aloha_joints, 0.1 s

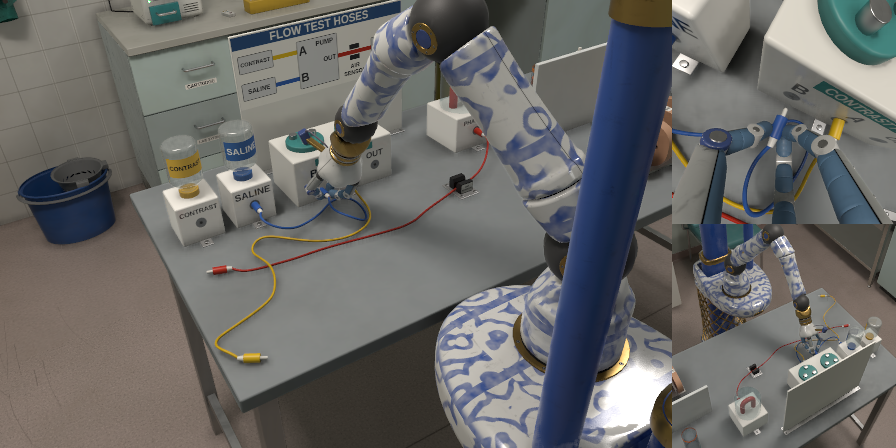R joints -29 33 -21 109 12 8 96, 623 88 50, 54 -3 -84, -5 -100 0, 6, tips 0 -23 145, 7 1 148, -2 2 146. Torso joints 501. Base. Camera -355 570 720, 74 -37 -57, -48 -87 -6
[-0.513, 0.575, -0.366, 1.910, 0.213, 0.143, 1.680, 0.04, 0.000, -0.023, 0.145, 0.007, 0.001, 0.148, -0.002, 0.002, 0.146, 0.501, 0.000, 0.000, 0.000]

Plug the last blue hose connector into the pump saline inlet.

[-0.463, 0.592, -0.322, 1.877, 0.208, 0.128, 1.646, 0.17, 0.000, -0.001, 0.135, -0.026, -0.015, 0.120, 0.025, -0.014, 0.121, 0.501, 0.000, 0.000, 0.000]
